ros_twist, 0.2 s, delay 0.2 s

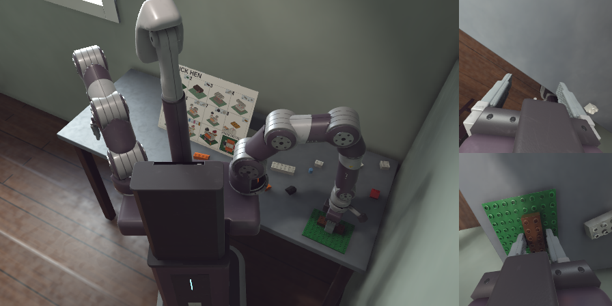R 19 -496 24, 0 0 -100, 87 -49 0, 43. L 392 359 100, 0 0 -100, 0 -100 0, 94. Base. Camera -713 -119 1252, 66 -1 -75, -1 -100 0

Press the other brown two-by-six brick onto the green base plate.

right_twist: {linear: {x: 0.029, y: 0.013, z: 0.057}, angular: {x: 0.00, y: 0.00, z: 0.00}}
right_gripper: {position: 0.043}
left_twist: {linear: {x: 0.000, y: -0.002, z: 0.001}, angular: {x: 0.00, y: 0.00, z: 0.00}}
left_gripper: {position: 0.094}
cmd_vel: {linear: {x: 0.000, y: 0.000}, angular: {z: 0.00}}
